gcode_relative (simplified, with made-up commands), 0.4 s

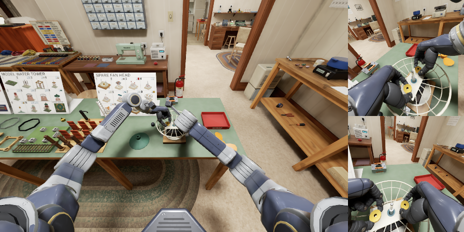R 548 -46 112, 27 32 -91, 77 -64 0, 8, tips 15 31 124, 15 65 125, 7 44 67, -10 40 59, -21 40 53. L 550 34 110, -27 -32 -91, -76 64 0, 8, tips 15 -31 124, 15 -64 125, 7 -44 68, -9 -40 60, -21 -39 54. Base. Head 0 45. Camera 109 -9 608, 71 1 -71, 0 -100 -1

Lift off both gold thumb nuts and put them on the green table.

T1 G91 G1 X-0.6 Y-0.5 Z0.6 A0.0 B0.0 C0.0 S0.0
T1 M100 (middle) 0.1 0.0 -2.4
T1 M100 (ring) 0.2 1.1 -2.3
T1 M100 (little) -0.6 1.2 -2.3
T2 G91 G1 X-0.3 Y0.4 Z0.4 A0.0 B0.0 C0.0 S0.0
T2 M100 (middle) 0.1 -0.1 -2.9
T2 M100 (ring) -0.9 -0.9 -2.1
T2 M100 (little) -0.3 -0.9 -1.0
